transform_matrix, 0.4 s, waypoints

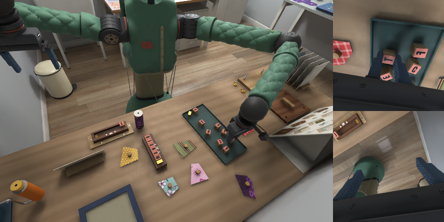R 537 -471 304, 0 0 -100, 0 -100 0, 110. L 798 241 33, 0 0 -100, 23 -97 0, 23. Base. Camera 1091 -161 673, -61 18 -78, 22 97 5
right matrix: 1.000 0.000 -0.001 0.537 0.000 -1.000 0.001 -0.471 -0.001 -0.001 -1.000 0.304; gripper: 0.110
left matrix: 0.972 0.235 -0.003 0.798 0.235 -0.972 0.000 0.241 -0.003 -0.001 -1.000 0.033; gripper: 0.023
base: 0.000 0.000 0.000

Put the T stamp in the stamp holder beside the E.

right matrix: 1.000 0.000 0.000 0.537 0.000 -1.000 0.000 -0.471 0.000 0.000 -1.000 0.304
left matrix: 0.976 0.217 -0.004 0.797 0.217 -0.976 0.004 0.238 -0.003 -0.004 -1.000 0.059; gripper: 0.018
